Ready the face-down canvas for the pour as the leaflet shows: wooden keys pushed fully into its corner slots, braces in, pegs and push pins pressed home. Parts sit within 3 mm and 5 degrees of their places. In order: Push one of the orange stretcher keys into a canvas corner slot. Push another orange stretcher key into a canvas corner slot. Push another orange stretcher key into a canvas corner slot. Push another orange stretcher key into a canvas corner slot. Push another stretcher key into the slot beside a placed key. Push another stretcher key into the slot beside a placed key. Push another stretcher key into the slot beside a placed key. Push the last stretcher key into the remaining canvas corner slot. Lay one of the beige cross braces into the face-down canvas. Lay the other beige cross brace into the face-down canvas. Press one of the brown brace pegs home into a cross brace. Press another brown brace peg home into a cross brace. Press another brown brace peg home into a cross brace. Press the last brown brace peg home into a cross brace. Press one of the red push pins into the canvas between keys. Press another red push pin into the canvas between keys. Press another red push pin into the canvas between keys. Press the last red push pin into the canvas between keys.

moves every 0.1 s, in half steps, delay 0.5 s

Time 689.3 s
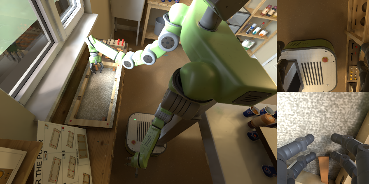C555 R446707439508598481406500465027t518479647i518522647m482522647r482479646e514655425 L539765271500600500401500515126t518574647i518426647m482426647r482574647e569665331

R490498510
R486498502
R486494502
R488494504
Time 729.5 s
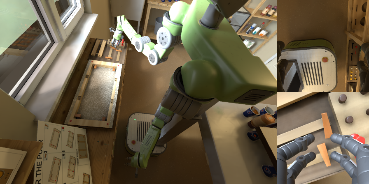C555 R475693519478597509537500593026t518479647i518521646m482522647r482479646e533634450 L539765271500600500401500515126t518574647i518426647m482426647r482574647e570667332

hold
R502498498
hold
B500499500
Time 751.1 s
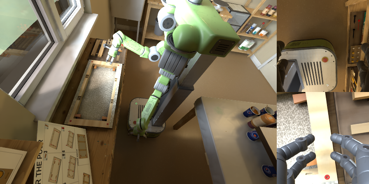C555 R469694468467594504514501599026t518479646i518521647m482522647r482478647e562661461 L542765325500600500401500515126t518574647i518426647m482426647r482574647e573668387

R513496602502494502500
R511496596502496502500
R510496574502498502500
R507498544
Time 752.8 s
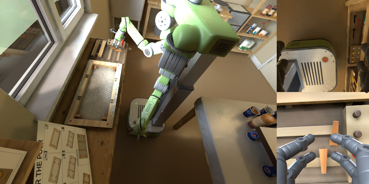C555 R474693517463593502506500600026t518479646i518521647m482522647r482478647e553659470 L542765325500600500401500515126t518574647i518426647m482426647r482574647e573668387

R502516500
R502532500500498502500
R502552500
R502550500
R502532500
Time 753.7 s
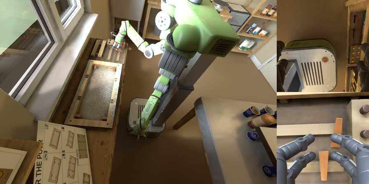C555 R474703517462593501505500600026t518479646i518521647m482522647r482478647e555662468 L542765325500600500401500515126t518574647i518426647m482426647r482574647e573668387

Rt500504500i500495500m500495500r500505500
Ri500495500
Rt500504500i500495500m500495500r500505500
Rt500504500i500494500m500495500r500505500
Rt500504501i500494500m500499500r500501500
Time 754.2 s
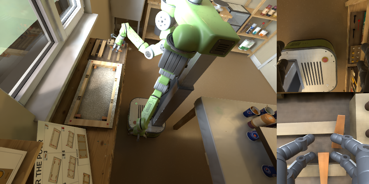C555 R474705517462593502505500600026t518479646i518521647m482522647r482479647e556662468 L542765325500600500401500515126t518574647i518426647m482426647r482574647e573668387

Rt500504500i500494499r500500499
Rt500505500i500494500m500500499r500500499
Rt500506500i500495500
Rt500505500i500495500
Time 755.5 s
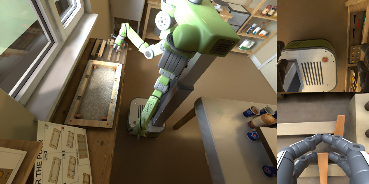C555 R474705517462593502505500600000t518493646i518505646m482516646r482483646e556662468 L542765325500600500401500515126t518574647i518426647m482426647r482574647e573668387

hold
hold
hold
hold
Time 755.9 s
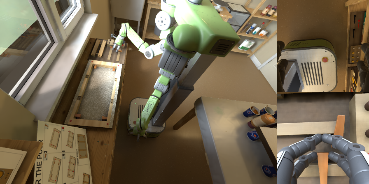C555 R474705517462593502505500600000t518493646i518505646m482517646r482483647e556662468 L542765325500600500401500515126t518574647i518426647m482426647r482574647e573668387

hold
hold
hold
Rt500502499
hold
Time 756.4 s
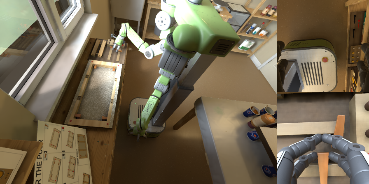C555 R474705517462593502505500600000t518492646i518505646m482517646r482483646e556662468 L542765325500600500401500515126t518574647i518426647m482426647r482574647e573668387

hold
hold
hold
hold
hold
hold
hold
hold
hold
hold
hold
hold
Rt500502499
Ri500497499
hold
hold
hold
hold
Ri500496498
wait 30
R498490490
R493476476500498500500
R484450448500494500500
R476432423500490498500
R473436407500488498500
R475454399500486500500i500497499
R479476397500486500500
R483494396498486500500
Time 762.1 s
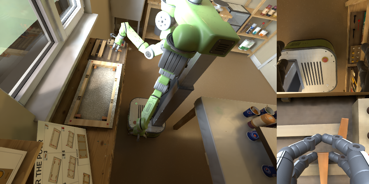C555 R472699512462593501503500600000t518492646i518505646m482517646r482483646e556661467 L542765325500600500401500515126t518574647i518426647m482426647r482574647e573668387

R487504396498486500500
R489508396498488500500
R491514396498486500500
R495518396498486500500
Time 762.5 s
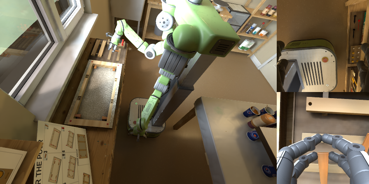C555 R467689490463593499493499600000t518492646i518505646m482517646r482483646e556659464 L542765325500600500401500515126t518574647i518426647m482426647r482574647e573668387

R499518398498486500500
R501522404498488500500
R504532426498490502500
R505542452
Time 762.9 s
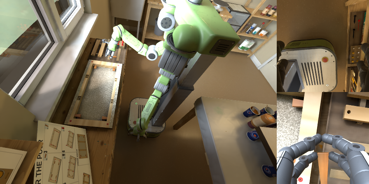C555 R464691465464593494482499598000t518492646i518505646m482517646r482483646e558660462 L542765325500600500401500515126t518574647i518426647m482426647r482574647e573668387

R503540478498496500500
R502534494498498500500i500496498
R500518500
Rt500503499
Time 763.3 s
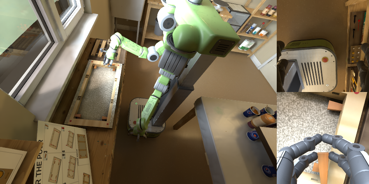C555 R464696447464593492475499597000t518492646i518505646m482517646r482483646e559662460 L542765325500600500401500515126t518574647i518426647m482426647r482574647e573668387

hold
Rt500502499
hold
hold
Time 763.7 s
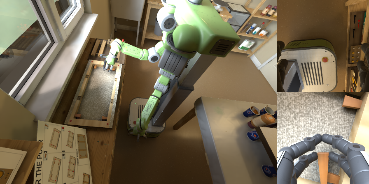C555 R464704444464593491474500596000t518492646i518505646m482517646r482483646e560664460 L542765325500600500401500515126t518574647i518426647m482426647r482574647e573668387

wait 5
R510500502500500498500
R516500504500500494500
R516500506
R514500506
R512500504
R510498502
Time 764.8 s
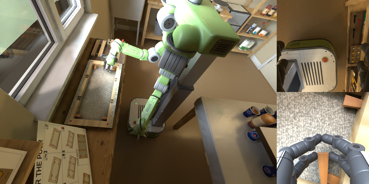C555 R465704445465593490474500596000t518492646i518505646m482517646r482483646e561664460 L542765325500600500401500515126t518574647i518426647m482426647r482574647e573668387

R508500500
R504500500
hold
hold
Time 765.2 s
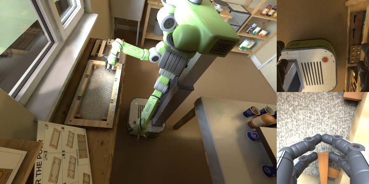C555 R468704445467594490474501596000t518492646i518505646m482517646r482483646e563664461 L542765325500600500401500515126t518574647i518426647m482426647r482574647e573668387

hold
hold
R510500502
R516500504
R512498502
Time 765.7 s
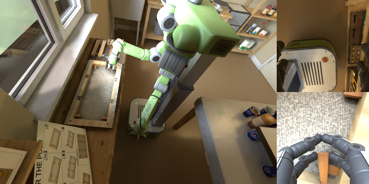C555 R468704446467594490474501596000t518492646i518505646m482517646r482483646e563664461 L542765325500600500401500515126t518574647i518426647m482426647r482574647e573668387

R506498500i500497499
Rt500498499i500501499m500497499r500502499
Rt500492500i500510500m500501500r500499500
Rt500488501i500514501m500503501r500497501
Rt500490501i500513501m500503500r500497500
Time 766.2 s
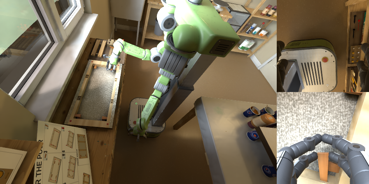C555 R470703446466594490474501596000t518492646i518505646m482517646r482483646e566664461 L542765325500600500401500515126t518574647i518426647m482426647r482574647e573668387

Rm500503500r500497500
Rm500504500r500499500
hold
R498500500
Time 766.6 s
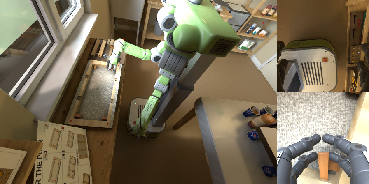C555 R471704446467594490474501596012t518485646i518513646m482518646r482482646e566664461 L542765325500600500401500515126t518574647i518426647m482426647r482574647e573668387

R486500496502500496500
R476500493502500490500m500503501
R475500483502500488500
R483502476504500490500m500499500
R497504474504500492500
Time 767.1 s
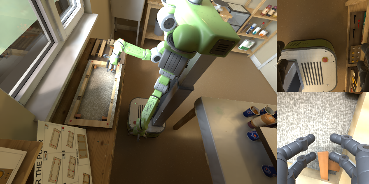C555 R471703446467594490474501596025t518480647i518520646m482520646r482480647e565664461 L542765325500600500401500515126t518574647i518426647m482426647r482574647e573668387

R507502476502500494500
R514500490
R514498502
R512496510
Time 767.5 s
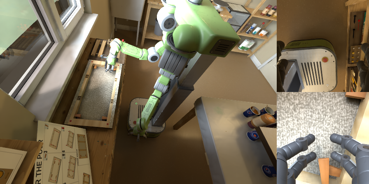C555 R466704442474596493474500597025t518480647i518520646m482522647r482480647e556662459 L542765325500600500401500515126t518574647i518426647m482426647r482574647e573668387

R508496514
R508496514
R510496514
R512496512
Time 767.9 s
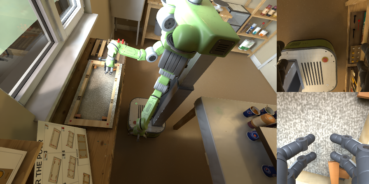C555 R468705440477597494474500597025t518480647i518520646m482521647r482480647e556662459 L542765325500600500401500515126t518574647i518426647m482426647r482574647e573668387

R512496508
R512498506
R510500504
hold
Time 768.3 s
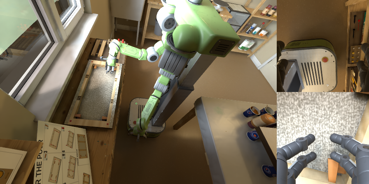C555 R470704442477597493474500597025t518480647i518520646m482521647r482480647e558662460 L542765325500600500401500515126t518574647i518426647m482426647r482574647e573668387

hold
R498480506500506498500t500499500i500501500r500499500
R494458516498512496500
R493452540496526494500m500501500
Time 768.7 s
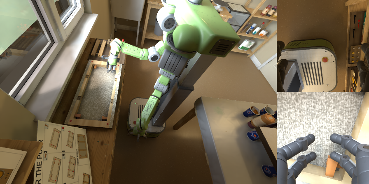C555 R472703444477597493474500597025t518480647i518520646m482521647r482480647e560662460 L542765325500600500401500515126t518574647i518426647m482426647r482574647e573668387

R494456560494540490500m500501500
R494470574494548488500
R494486580492552488500
R494492580490552488500
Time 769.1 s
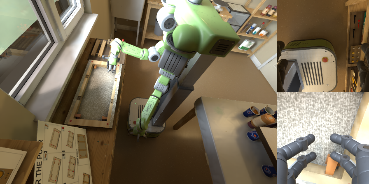C555 R472700445477597494477501597025t518479647i518521646m482521647r482479647e558661460 L542765325500600500401500515126t518574647i518426647m482426647r482574647e573668387

R496494580490552490500
R496494580490554492500
R496492580488554492500
R496494580488554494500
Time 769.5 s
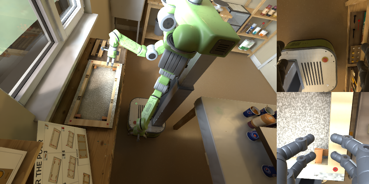C555 R470693459482598495507507599026t518479647i518521646m482522647r482479647e553657461 L542765325500600500401500515126t518574647i518426647m482426647r482574647e573668387

R498494580488552496500
R498494580486552498500
R498492580486554500500
R498494580488554500500
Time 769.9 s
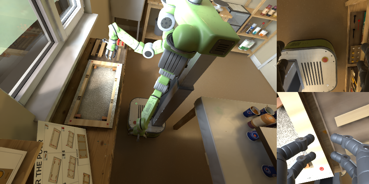C555 R469692476487599491547514587026t518479647i518521646m482522647r482479647e547656465 L542765325500600500401500515126t518574647i518426647m482426647r482574647e573668387

R498494578488554502500
R498492578486554504500
R498492578488554506500
R498494576488552506500
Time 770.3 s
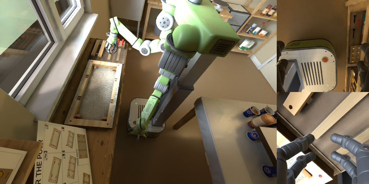C555 R468690494485598486578521559026t518479647i518521646m482522647r482479647e543655472 L542765325500600500401500515126t518574647i518426647m482426647r482574647e573668387

R500494568490548506500
R501494546494534506500
R501496524498518504500
hold
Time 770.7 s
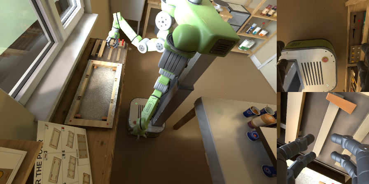C555 R467689512476596483594527520026t518479647i518521646m482522647r482479647e540656480 L542765325500600500401500515126t518574647i518426647m482426647r482574647e573668387

R502498500
hold
hold
R506506498508500498500
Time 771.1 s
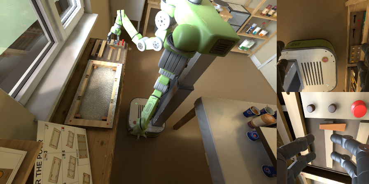C555 R467688525467593485594531489026t518479647i518521646m482522647r482479647e539657485 L542765325500600500401500515126t518574647i518426647m482426647r482574647e573668387

R510514496514498496500
R510530496510498496500
R506544498
R502552498502500500500
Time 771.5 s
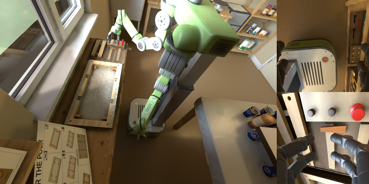C555 R467688525467593486594531488026t518479647i518521646m482522647r482479647e540657485 L542765325500600500401500515126t518574647i518426647m482426647r482574647e573668387

R502550500
R502538500
R502524498
R502510492
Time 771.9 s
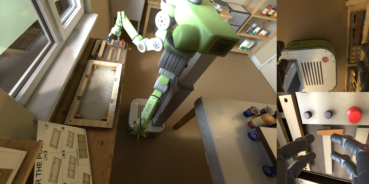C555 R468694525470595491595530491026t518479647i518521646m482522647r482479647e541660482 L542765325500600500401500515126t518574647i518426647m482426647r482574647e573668387

R502500488
R502498484
R501498480
R501498478500502500500
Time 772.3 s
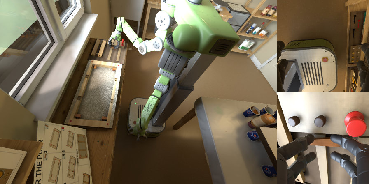C555 R468704525470595492595530491026t518479647i518521646m482522647r482479647e543663480 L542765325500600500401500515126t518574647i518426647m482426647r482574647e573668387

R501496478500506498500
R504490486502520496500
R506482494504534494500
R508468498504544490500
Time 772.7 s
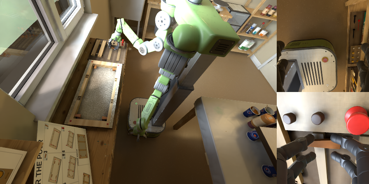C555 R468704522470595492595530491026t518479647i518521646m482522647r482479647e544663478 L542765325500600500401500515126t518574647i518426647m482426647r482574647e573668387

R508458500504550488500
R508468498504552486500
R508484498502552486500
R508492498500554486500
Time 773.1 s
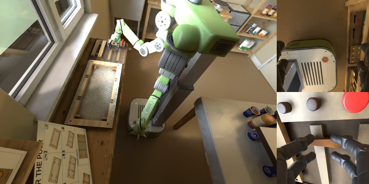C555 R469703519471596496594528481026t518479647i518521646m482522647r482479647e545664475 L542765325500600500401500515126t518574647i518426647m482426647r482574647e573668387

R508492498498554486500
R508494498496552486500
R506494500496552486500
R508494500496554486500
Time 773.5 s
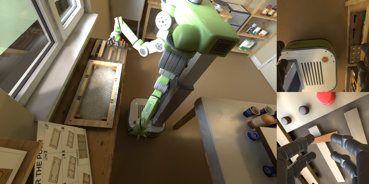C555 R471696519482598509580520444027t518479647i518521646m482522647r482479647e543662475 L542765325500600500401500515126t518574647i518426647m482426647r482574647e573668387

R508492498494554488500
R508492498492554490500e480466515 Le500498500
R508494500490554490500e484458514 Le502498500
R510494500490552490500e486462514 Le500500502
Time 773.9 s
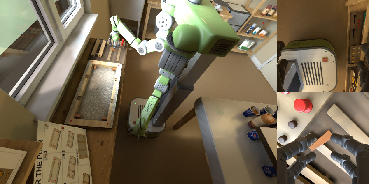C555 R472695519495599511556512418027t518479647i518521646m482522647r482479647e537659476 L542765325500600500401500515126t518574647i518426647m482426647r482574647e573668387

R510494500492546492500e490468514 Le500504500
R506496500494532496500e492480510
R504496500496518498500
hold
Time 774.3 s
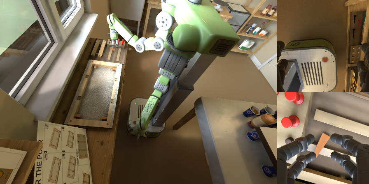C555 R474694519509600503513502401027t518479647i518521646m482522647r482479647e533652479 L542765325500600500401500515126t518574647i518426647m482426647r482574647e573668387

hold
hold
hold
hold
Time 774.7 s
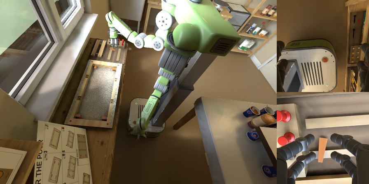C555 R475693519513599496489498401027t518479647i518521646m482522647r482479647e531647482 L542765325500600500401500515126t518574647i518426647m482426647r482574647e573668387

R504498498
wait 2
R502498500
hold
Rt500502500i500498500m500497500r500502500
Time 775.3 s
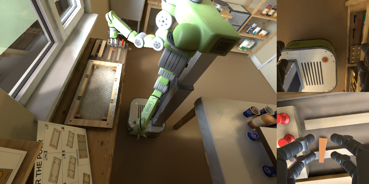C555 R476693519513599496487497401027t518479647i518521646m482522647r482479647e531647482 L542765325500600500401500515126t518574647i518426647m482426647r482574647e573668387

R500498500500504504500t500504499i500496499m500495499r500505499
R498498500500506510500t500502500i500499500m500498500r500501500e510508498
R494504500501510518500
R492510500499514522500r500499500e524530493
R492522500499512518500
R496536500500506510500
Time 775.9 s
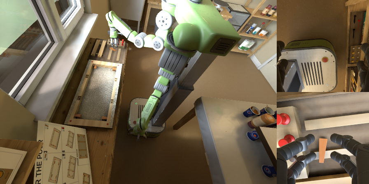C555 R476693519512599495486497401023t518480647i518520646m482520646r482480647e532648482 L542765325500600500401500515126t518574647i518426647m482426647r482574647e573668387

R500544498
R502542498
R502528498500500502500
R502514500
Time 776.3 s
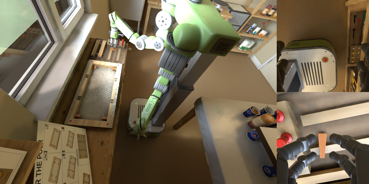C555 R473696519498600494479494403023t518481647i518519646m482519646r482481646e536653481 L542765325500600500401500515126t518574647i518426647m482426647r482574647e573669387

hold
hold
hold
Rt500505500i500496500m500495500r500504500
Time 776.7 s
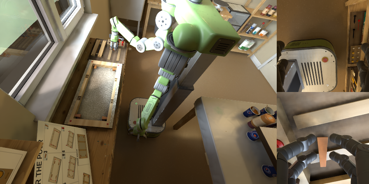C555 R473705519496600494478494403023t518481647i518520646m482519646r482481646e537658480 L542765325500600500401500515126t518574647i518426647m482426647r482574647e573669387

hold
Rt500505500i500495500m500495500r500504500
Rt500505500i500495500m500495500r500505500
Rt500505500i500495500m500495500
Rt500505500i500495500m500500499r500499500
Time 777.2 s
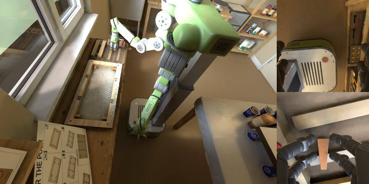C555 R473705519496600495478494403019t518483647i518518646m482517647r482482646e538658479 L542765325500600500401500515126t518574647i518426647m482426647r482574647e573669387

Rt500505500i500495500m500500499r500499500
Rt500505500i500495500
Rt500504500i500495500
Rt500501500i500497500r500501500
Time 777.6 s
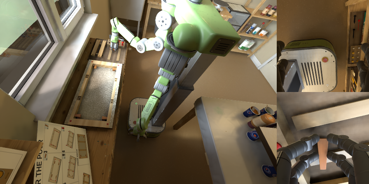C555 R473705519496600495478494403006t518490647i518512646m482514647r482485647e538658479 L542765325500600500401500515126t518574647i518426647m482426647r482574647e573669387

R500498500500498498500t500504498i500495497m500495498r500507498
R496496500502496494500t500503498
R490494500502492486500t500504498i500495498m500494499r500507498
R484494500501486478500
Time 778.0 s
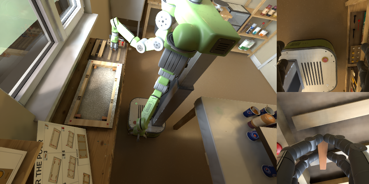C555 R473705519496600495478494403000t518494647i518508647m482515646r482484647e538658479 L542765325500600500401500515126t518574647i518426647m482426647r482574647e573669387

R478492503501482474500t500507497i500491496m500490497r500510496
R476494503501480472500t500510496i500486494m500486495r500515494
R478496501503484476500t500506497i500491496m500491496r500510496
R486496500504488484500i500492497m500493497r500509497
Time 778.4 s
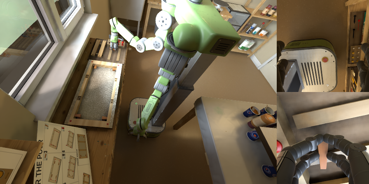C555 R472705519502600495481495402000t518495646i518508646m482514646r482486647e534656481 L542765325500600500401500515126t518574647i518426647m482426647r482574647e573669387

R492498500502492492500
hold
Rt500504498i500494497m500494498r500507497
Rt500496500i500501499m500501500r500501499
